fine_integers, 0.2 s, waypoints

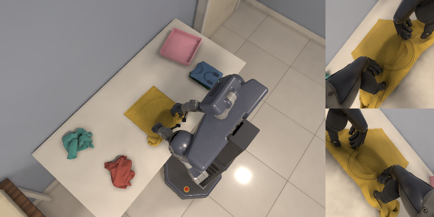R 307 -85 21, -9 -3 -100, 95 31 -10, 27, tips 15 25 124, 21 67 126, 4 68 125, -12 68 122, -28 71 109. L 310 90 21, -10 3 -99, -95 31 10, 28, tips 15 -26 124, 21 -69 125, 4 -68 125, -12 -69 122, -28 -70 109. Base. Camera -60 551 1747, 25 -32 -91, -75 -66 2
30727,-8524,2130,-18091,-24960,1267,2705,1531,2540,12429,2086,6703,12558,422,6786,12532,-1230,6844,12170,-2765,7062,10916,30992,8964,2133,18091,-24928,-1287,2773,1494,-2615,12444,2095,-6931,12506,370,-6845,12532,-1229,-6875,12159,-2804,-7033,10910,0,0,0

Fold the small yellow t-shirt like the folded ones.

30772,-8592,2073,-18089,-24958,1276,1315,1536,3152,12434,2086,5729,12568,423,5972,12538,-1230,6029,12174,-2776,6244,10920,30961,8990,2182,18091,-24873,-1264,1482,1501,-3280,12447,2094,-6286,12509,371,-6031,12538,-1229,-6059,12162,-2734,-6198,10914,45,-56,-1
